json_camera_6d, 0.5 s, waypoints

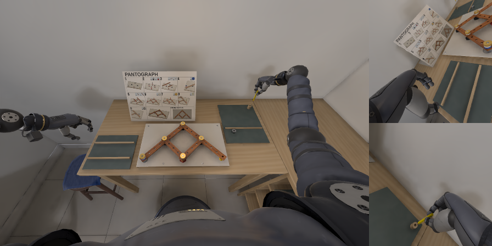R 445 -186 751, -1 55 83, -24 -81 53, 0, tips 15 39 124, 16 57 126, 7 45 64, -10 41 57, -21 41 52. L -475 48 578, 0 60 80, -56 66 -50, 41, tips 15 -19 124, 24 -75 125, 6 -75 125, -10 -40 65, -21 -39 59. Base. Head -9 53. Camera 640, 0 -61 -80
{"right": {"position": [0.445, -0.186, 0.751], "rotation": [-0.971, 0.194, -0.142, -0.240, -0.812, 0.532], "gripper": 0.000, "thumb": [0.015, 0.039, 0.124], "index": [0.016, 0.057, 0.126], "middle": [0.007, 0.045, 0.064], "ring": [-0.010, 0.041, 0.057], "little": [-0.021, 0.041, 0.052]}, "left": {"position": [-0.475, 0.048, 0.578], "rotation": [0.829, 0.443, -0.341, -0.559, 0.662, -0.500], "gripper": 0.041, "thumb": [0.015, -0.019, 0.124], "index": [0.024, -0.075, 0.125], "middle": [0.006, -0.075, 0.125], "ring": [-0.010, -0.040, 0.065], "little": [-0.021, -0.039, 0.059]}, "base": [0.000, 0.000, 0.000], "head": [-0.149, 0.921]}

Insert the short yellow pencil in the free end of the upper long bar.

{"right": {"position": [0.378, -0.120, 0.681], "rotation": [-0.880, 0.377, -0.288, -0.474, -0.738, 0.481], "gripper": 0.000, "thumb": [0.016, 0.047, 0.121], "index": [0.017, 0.049, 0.123], "middle": [0.007, 0.045, 0.062], "ring": [-0.010, 0.044, 0.055], "little": [-0.021, 0.041, 0.051]}, "left": {"position": [-0.475, 0.048, 0.577], "rotation": [0.829, 0.443, -0.340, -0.559, 0.662, -0.499], "gripper": 0.041, "thumb": [0.015, -0.019, 0.124], "index": [0.024, -0.075, 0.125], "middle": [0.006, -0.075, 0.125], "ring": [-0.010, -0.040, 0.065], "little": [-0.021, -0.039, 0.059]}, "base": [0.000, 0.000, 0.000], "head": [-0.148, 0.921]}
